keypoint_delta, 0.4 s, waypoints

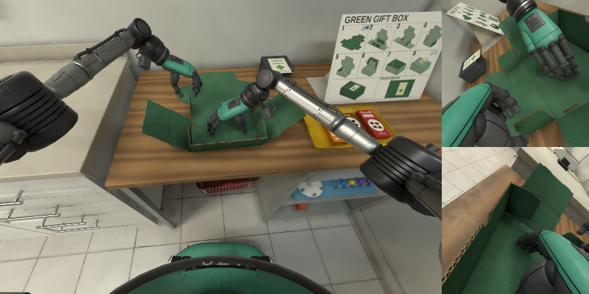R 25 464 389, 0 100 0, -100 0 -4, 96, tips 15 -12 123, 21 105 124, 5 106 125, -13 107 122, -28 104 102. L -120 398 517, 1 100 0, -99 1 -16, 34, tips 15 -22 124, 21 -71 125, 4 -71 125, -12 -71 122, -28 -73 109. Base. Head 0 49. Camera 480, 0 82 57, 100 0 0

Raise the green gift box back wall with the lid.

R501520500502499498502501499t500500501m499501500r500500500l500500501 L504534501521499503480500496t500489500i500511500m500512500r500510500l500511500 B500500500
